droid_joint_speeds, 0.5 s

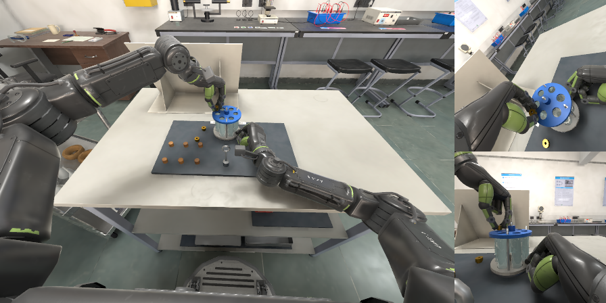R joints 49 33 -71 115 -20 -61 115, 547 -18 876, 62 54 -57, 78 -32 54, 0, tips 21 44 81, 17 51 125, 6 43 74, -10 41 66, -22 39 60. L joints 96 31 -84 82 85 -59 14, 594 63 963, 6 -5 -100, -77 64 -8, 8, tips 16 -33 124, 23 -55 125, 7 -58 126, -10 -42 56, -22 -42 51. Torso joints 307. Base. Head 2 48. Camera 94 5 1275, 67 3 -74, 4 -100 0

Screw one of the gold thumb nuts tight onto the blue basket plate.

[0.01, 0.00, 0.01, 0.00, 0.02, 0.00, -0.01, 1.00, 0.000, 0.000, 0.000, 0.000, 0.000, 0.000, 0.000, 0.000, 0.000, 0.000, 0.000, 0.000, 0.000, 0.000, 0.000, -0.18, -0.33, 0.44, -0.88, 0.73, -0.61, -1.88, 0.84, 0.000, 0.038, 0.009, 0.004, -0.025, 0.006, 0.002, -0.028, 0.009, 0.002, 0.001, 0.001, 0.000, 0.000, 0.000, -0.006, 0.000, 0.000, 0.000, 0.00, 0.00]
